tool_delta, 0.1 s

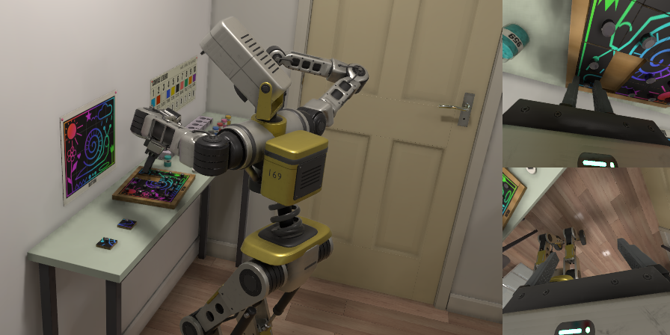R 119 648 1997, 0 100 0, 65 0 76, 110. L -298 871 1965, -37 93 6, -16 0 -99, 26. Base. Camera 904, 3 39 92, 100 -9 0

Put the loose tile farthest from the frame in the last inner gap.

R500500500 L500500499500500500500
